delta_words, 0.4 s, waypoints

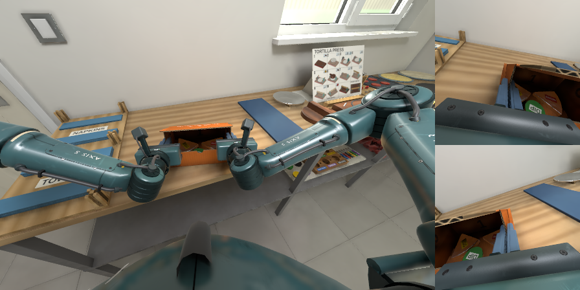R 43 318 394, -10 29 95, 99 0 10, 2. L -169 320 369, -10 28 95, 99 -2 11, 2. Base. Camera 417, 0 67 74, 100 0 0

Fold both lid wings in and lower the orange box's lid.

R away 1 tipaway 0 open 23 L left 1 down 1 tipaway 0 open 2 B500500500
